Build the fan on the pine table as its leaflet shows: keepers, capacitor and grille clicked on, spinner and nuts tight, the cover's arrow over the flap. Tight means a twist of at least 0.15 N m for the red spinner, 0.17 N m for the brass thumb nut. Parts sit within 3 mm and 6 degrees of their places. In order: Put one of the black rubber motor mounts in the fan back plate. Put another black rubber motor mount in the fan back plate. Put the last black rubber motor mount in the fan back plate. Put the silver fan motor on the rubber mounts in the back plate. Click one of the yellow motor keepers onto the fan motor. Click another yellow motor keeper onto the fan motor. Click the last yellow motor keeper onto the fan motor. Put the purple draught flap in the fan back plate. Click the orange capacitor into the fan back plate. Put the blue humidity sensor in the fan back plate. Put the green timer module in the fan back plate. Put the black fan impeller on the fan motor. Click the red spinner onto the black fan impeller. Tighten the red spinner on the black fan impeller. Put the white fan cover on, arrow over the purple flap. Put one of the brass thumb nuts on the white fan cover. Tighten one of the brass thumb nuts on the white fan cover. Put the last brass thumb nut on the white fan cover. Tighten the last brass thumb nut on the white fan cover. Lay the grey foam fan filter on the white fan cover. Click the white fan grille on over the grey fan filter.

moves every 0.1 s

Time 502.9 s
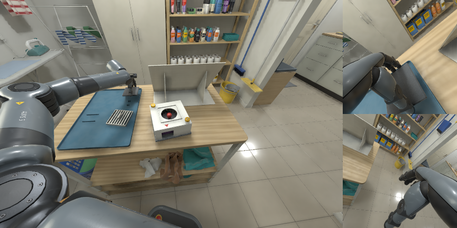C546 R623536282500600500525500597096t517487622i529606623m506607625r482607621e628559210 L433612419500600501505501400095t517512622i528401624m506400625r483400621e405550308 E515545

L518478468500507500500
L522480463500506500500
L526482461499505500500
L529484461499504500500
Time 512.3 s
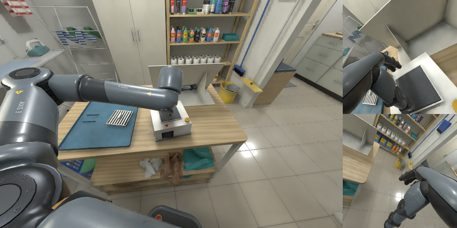C546 R623537282500600500525500597096t517487622i529606623m506607625r482607621e628560210 L495594354499600501534501406089t517505623i528401625m506397625r487460567e412543313 E515545

L464499505500483500500t499488500i499510499m500512500e483493488
L462502506500482500500t500488500i499510500m500512500
L461504506500482500500t500485500i499513500m500512500
L460505505500482500500t500487500i499513500m500512500
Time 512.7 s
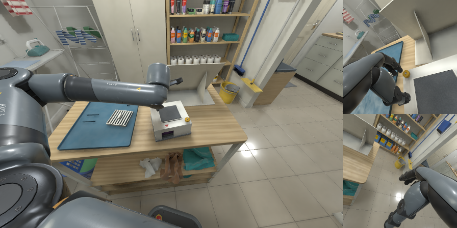C546 R623537282500600500525500597096t517487622i529606623m506607625r482607621e628560210 L477594357500600500560500420053t517486624i527418625m506414625r487460567e405541307 E515545

L460506506500482500500t500490500i499512500m500512500
L460507506500482500500t500492500i499512500m500512500
L459507506500482500500t500492500i499510500m500512500
L459507506500482501500t500498500i500505500m500511500
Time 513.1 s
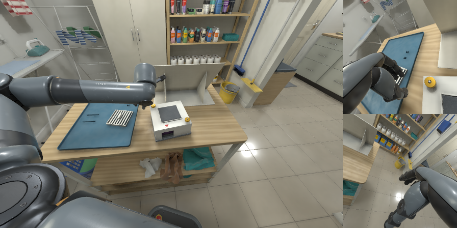C546 R623537282500600500525500597096t517487622i529606623m506607625r482607621e628560210 L459597359500600500579500439027t517474624i525433625m506429625r487460567e398541301 E515545

L460508506500482501500t500497500i500503500m500505500
L461508506500482500500t500500499m500500499e491496489
L461508506500482500500t500495499i500504499m500501499r500500499e493494490
L462508505500483500500t500498500i500501500m500502500r500501500e494497491
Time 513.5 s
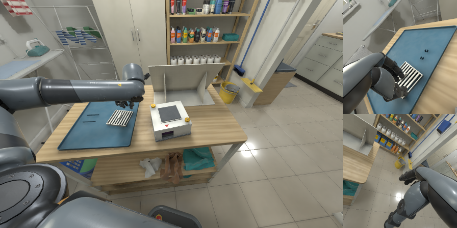C546 R623537282500600500525500597096t517487622i529606623m506607625r482607621e628560210 L442601362500600500593500463020t517471623i525436625m506434624r487460567e394539296 E515545

L465508505500484500500t500498500i500501500m500501500r500500499
L470508504500485500500t501495499i500502500m500502500r500500498
L478509503500488500500t500501500i500499500m500501500r500499500
L485508503500492500500t500501500r500500501
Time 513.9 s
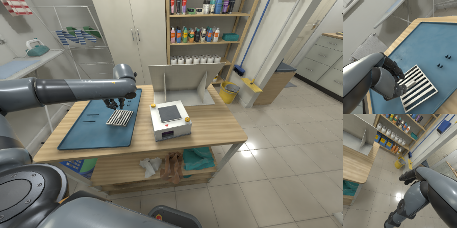C546 R623536282500600500525500597096t517487622i529606623m506607625r482607621e628559210 L429604364501600500599499484014t517467623i525438624m506436624r487460565e392539293 E515545

L493504501
L498501500500499501500
hold
L501500500500500500500
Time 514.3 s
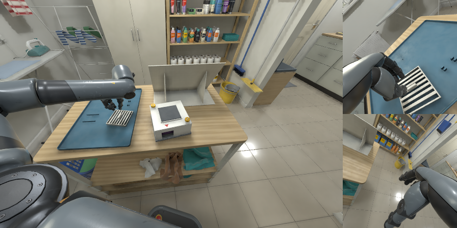C546 R623536282500600500525500597096t517487622i529606623m506607625r482607621e628560210 L427605364500600500599500488017t517470623i525436625m506436624r487460567e392540293 E515545

L500501500
L498509501
L497517502
L497522502
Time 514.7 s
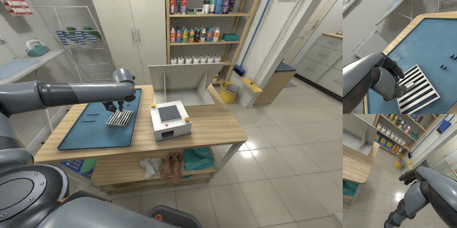C546 R623536282500600500525500597096t517487622i529606623m506607625r482607621e628560210 L426610365500600500599500488017t517470623i525436625m506436624r487460567e392541294 E515545

L497522501
L499520500
L500517500
L500514500
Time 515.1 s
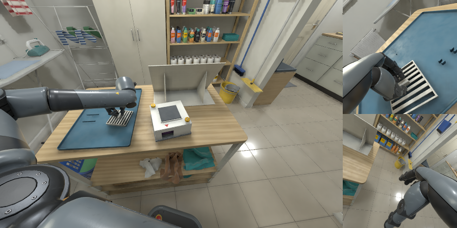C546 R623536282500600500525500597096t517487622i529606623m506607625r482607621e628560210 L426618365500600500599500488017t517470623i525436625m506436624r487460567e393544295 E515545

L500510500
hold
hold
L500500500
Lt500497500i500505500m500504500
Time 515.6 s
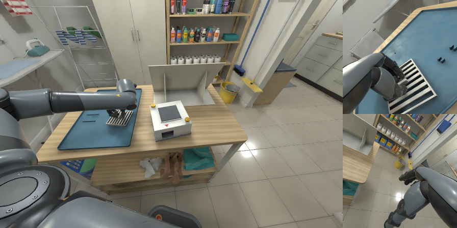C546 R623536282500600500525500597096t517487622i529606623m506607625r482607621e628560210 L426621365500600500599500488017t517470623i525436625m506436624r487460567e393545296 E515545

L500500500
Lt500497500i500505500m500504500
Lt500497500i500505500m500504500
Lt500497500i500505500m500504500
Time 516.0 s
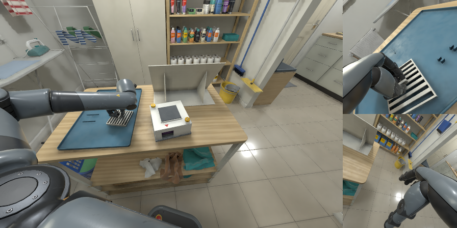C546 R623536282500600500525500597096t517487622i529606623m506607625r482607621e628560210 L426621365500600500599500488009t517467623i525442625m506441624r487460567e393545296 E515545

Li499505500m500504500
Lt500497500i499506499m500505500
Lt500501500i500500499m500505500
Lt500495499i500503499m500501499
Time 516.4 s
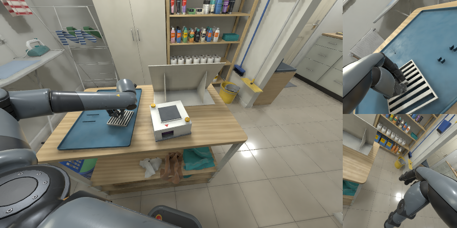C546 R623536282500600500525500597096t517487622i529606623m506607625r482607621e628560210 L426621365500600500599500488004t517466624i524446625m506445625r487460567e393545296 E515545

Lt502485495i499507497m500504497r500500498
Lt503475490i499512495m500508494r500500497
Lt503475490i499513495m500511494
Li499513495r500500497
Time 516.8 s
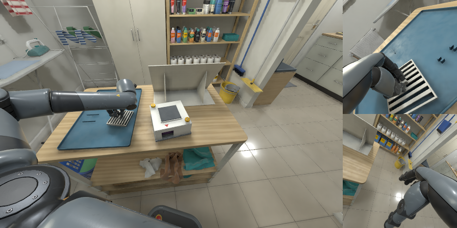C546 R623536282500600500525500597096t517487622i529606623m506607625r482607621e628560210 L426621365500600500599500488001t517464623i524446624m506445624r487460564e393545296 E515545

Lr500500497
hold
Lr500500497
hold
L500498500
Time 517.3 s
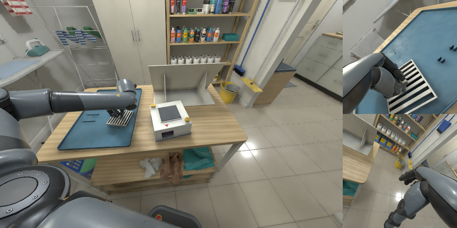C546 R623536282500600500525500597096t517487622i529606623m506607625r482607621e628559210 L426621365500600500599500488001t516464623i524446625m506445624r487460560e393545296 E515545

L500494500t504476490r500499498
L500490500
L500488500
L499487500i499514494r500499498
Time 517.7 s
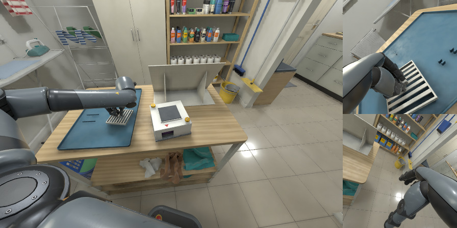C546 R623536282500600500525500597096t517487622i529606623m506607625r482607621e628559210 L426617365500600500599500488001t517463623i524446625m506445624r487459558e393544295 E515545

L500487500
L500490500
hold
L500499500
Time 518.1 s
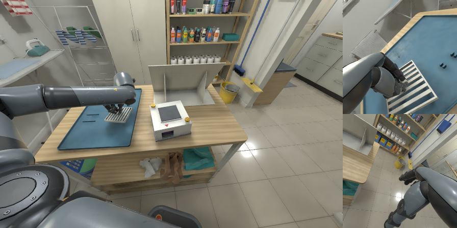C546 R623536282500600500525500597096t517487622i529606623m506607625r482607621e628559210 L425613365500600500599500488001t517463623i524446625m506445624r487458556e392543294 E515545

hold
hold
L505490496500503500500
L511480491500506500500
L520476487501511500500
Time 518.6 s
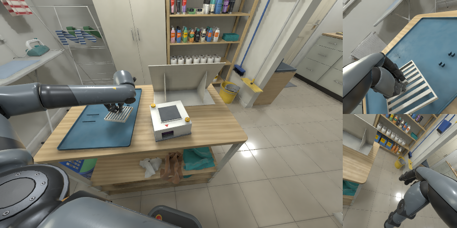C546 R623536282500600500525500597096t517487622i529606623m506607625r482607621e628559210 L428609363500600500599500483001t517463623i524446625m506445624r487458556e392541293 E515545

L530476484501516500500
L535478483501518500500e500490497
L538481484501518500500e502492501
L540483486500518500500e505495506
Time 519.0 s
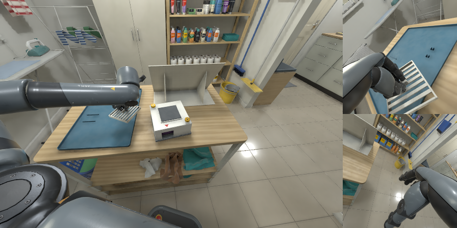C546 R623537282500600500525500597096t517487622i529606623m506607625r482607621e628560210 L442600356500600503591501459001t517463623i524446625m506445624r487458556e392538292 E515545

L541484488500519500500
L542485490500519500500
L542486492500518500500
L542486494500518500500
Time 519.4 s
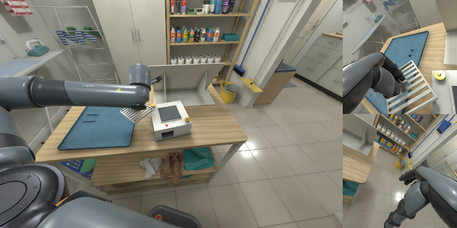C546 R623537282500600500525500597096t517487622i529606623m506607625r482607621e628560210 L461593352501600503576501435001t517463623i524446625m506445624r487458556e396538297 E515545

L542487496501518499500
L543489498501519499500
L542491499501519500500
L542493502501518500500e521500518
